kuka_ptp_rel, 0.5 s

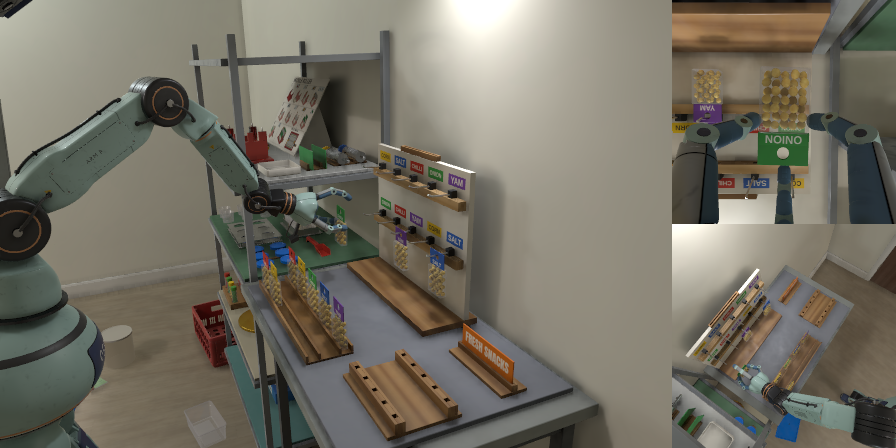R joints -21 48 92 36 -37 -83, 737 193 202, 92 -1 -38, 20 87 46, 74, tips 0 -38 146, 31 20 146, -51 30 147. Torso joints 312. Base. Camera 224 -1073 636, 35 88 -31, 93 -38 -4

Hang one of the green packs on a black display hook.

PTP_REL {A1 0.69, A2 8.39, A3 -16.10, A4 6.25, A5 6.33, A6 -8.08}
GRIP(59.1)
